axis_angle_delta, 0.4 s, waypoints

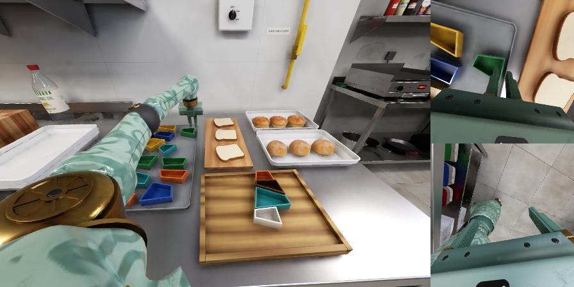R 348 -329 1088, 0 0 -100, -1 -100 0, 110. L 529 691 942, 13 16 -98, 79 -61 1, 15. Base. Head 50 34. Camera 161 68 1302, 53 64 -56, 77 -64 0

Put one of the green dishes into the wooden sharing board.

right position: 0.0 0.0 0.0
left position: -0.1 -0.3 -4.0; rotation: 0.24 0.97 -0.04 0.6
base: 0.0 0.0 0.0
